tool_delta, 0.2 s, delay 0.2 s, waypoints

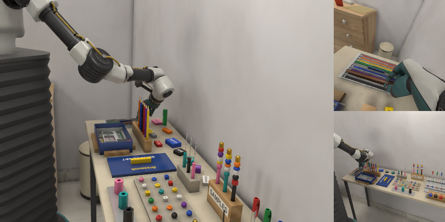R -104 466 1349, -36 93 -10, -22 2 98, 0, tips 16 38 124, 17 56 125, 7 46 63, -10 43 56, -22 42 51. Base. Camera 494, 2 29 96, 100 -5 0

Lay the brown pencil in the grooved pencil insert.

R500500500t500499500i500500500m500499501r500500500l500500500 B500500500
